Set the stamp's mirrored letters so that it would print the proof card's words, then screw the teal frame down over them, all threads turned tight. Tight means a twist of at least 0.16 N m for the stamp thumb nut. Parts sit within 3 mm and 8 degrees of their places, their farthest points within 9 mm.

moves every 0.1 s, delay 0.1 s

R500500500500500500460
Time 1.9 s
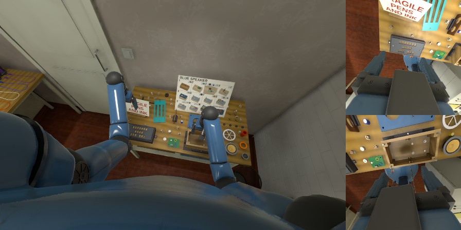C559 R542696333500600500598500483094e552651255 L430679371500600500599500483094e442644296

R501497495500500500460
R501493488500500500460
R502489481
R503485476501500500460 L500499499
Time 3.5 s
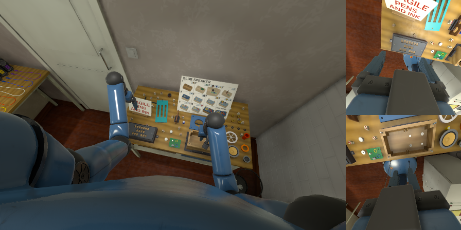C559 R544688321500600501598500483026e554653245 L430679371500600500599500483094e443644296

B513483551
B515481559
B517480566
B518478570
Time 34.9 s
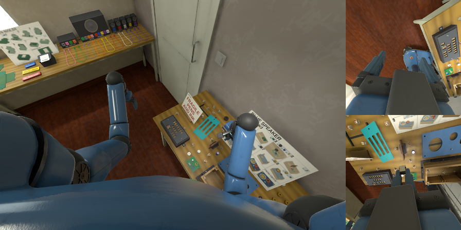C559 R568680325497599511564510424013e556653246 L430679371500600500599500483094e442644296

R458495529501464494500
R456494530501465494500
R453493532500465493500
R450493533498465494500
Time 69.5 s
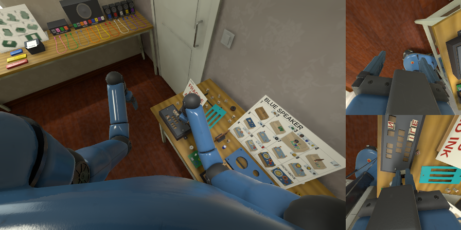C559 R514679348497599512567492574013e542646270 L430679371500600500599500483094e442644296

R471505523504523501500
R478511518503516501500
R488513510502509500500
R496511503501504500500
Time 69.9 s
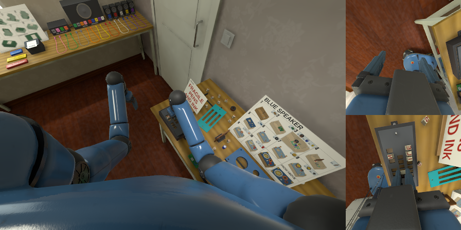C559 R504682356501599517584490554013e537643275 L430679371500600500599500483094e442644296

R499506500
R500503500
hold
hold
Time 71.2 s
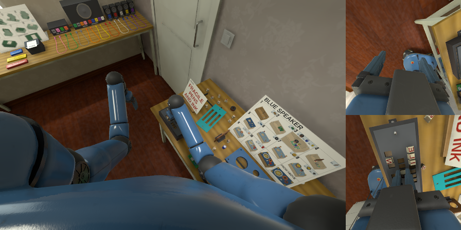C559 R504691356501599517585490552013e537643274 L430679371500600500599500483094e442644296

R499501498
R499500498499500501500
R500502499494500501500
R500503500490500500500
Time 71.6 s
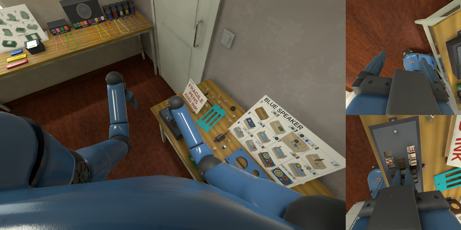C559 R503691356500599516585492552013e537643276 L430679371500600500599500483094e442644296

R500504501489500500500
R501504501490500501500
R501502501
R500500500499500500500
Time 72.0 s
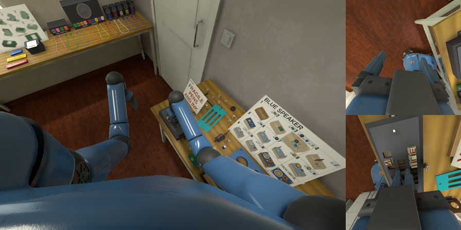C559 R504693356500600501585500553013e535639282 L430679371500600500599500483094e442644296

hold
hold
R500500500500500500507
hold
hold
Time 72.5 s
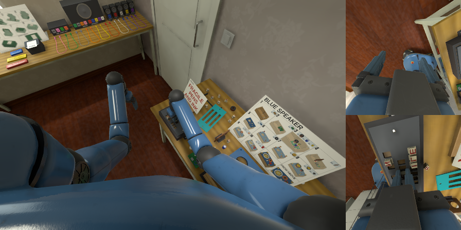C559 R503693356500600500585500553013e535639283 L430679371500600500599500483094e442644296

hold
R501499500
R501491499500501500500
R504483495500503500500
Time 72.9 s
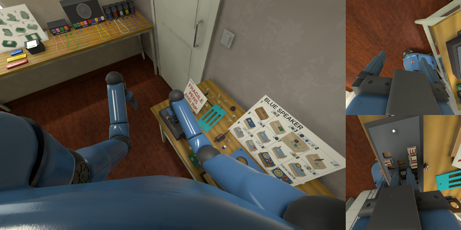C559 R504693356500600500585500553020e535639283 L430679371500600500599500483094e442644296

R517485481500509500500
R532491467500517500506
R541496458500525500500
R543499455499530500500
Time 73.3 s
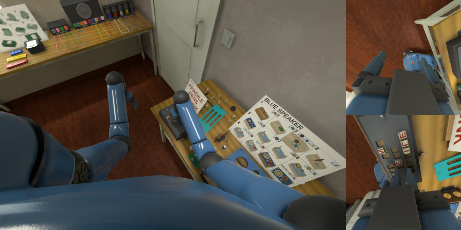C559 R511687348500600501592500540020e540644275 L430679371500600500599500483094e442644295

R541502457499533500500
R539503459499535500500
R538504460499536499500
R538505460499535499500
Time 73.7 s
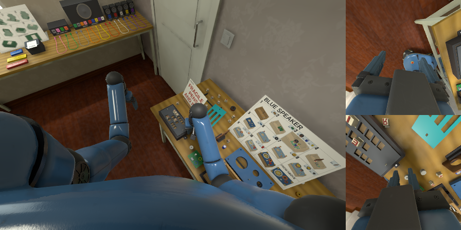C559 R531688327499600500599501485026e551652251 L430679371500600500599500483094e442644296

R540506458500533500500
R541507457500530500500
R536509462499523499500
R528510470499516499500
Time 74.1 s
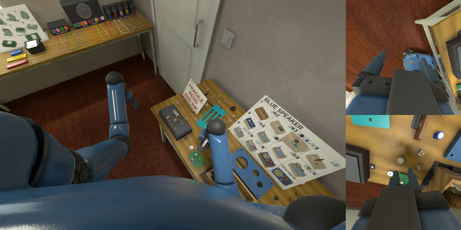C559 R547690311499600501583501445026e555653234 L430679371500600500599500483094e442644296

R518511482500510499500
R508511492500505500500
R503508497
hold
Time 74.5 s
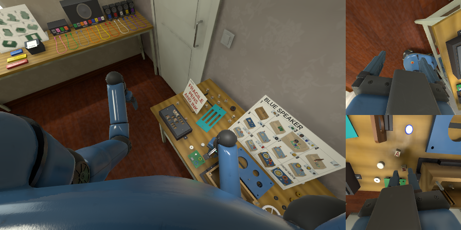C559 R555695302499600500572501431026e554652224 L430679371500600500599500483094e442644296

R500501500
hold
hold
hold
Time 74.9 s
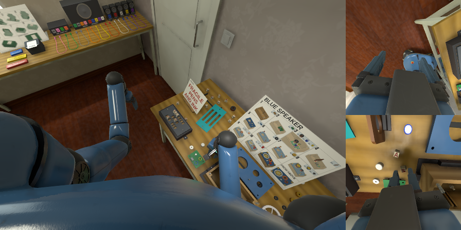C559 R556696302500600500572500431026e554652224 L430679371500600500599500483094e442644296

R500508501500500499500
R501517502
R501517501
R501513500500499500497
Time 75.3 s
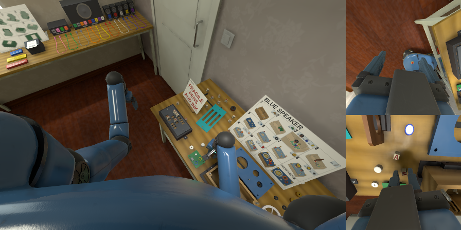C559 R556701303500600500572500431026e554652223 L430679371500600500599500483094e442644296

R500508499
R500504500
hold
R500500500500500500497
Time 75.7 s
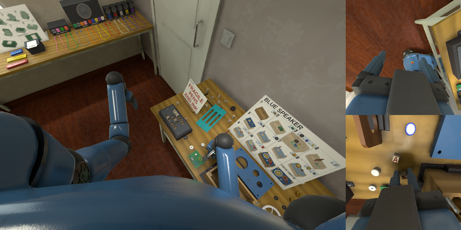C559 R556704303500600500573500432023e554652223 L430679371500600500599500483094e442644296

hold
R500499500500500500497
hold
R500500500500500500497
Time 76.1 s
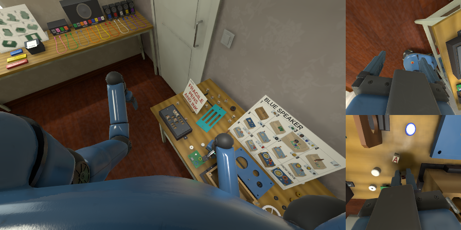C559 R556704303500600500573500432017e554652223 L430679371500600500599500483094e442644296

hold
R500500500500500500497
hold
R500498499
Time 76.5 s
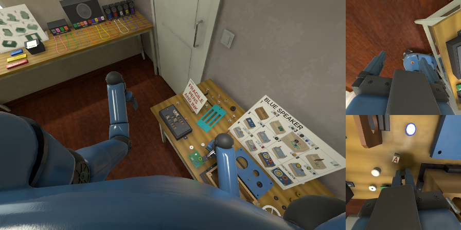C559 R556704303500600500573500432013e554652223 L430679371500600500599500483094e442644296

R500490499
R498479501500499500500
R492468509500494500500
R483461518501488500500
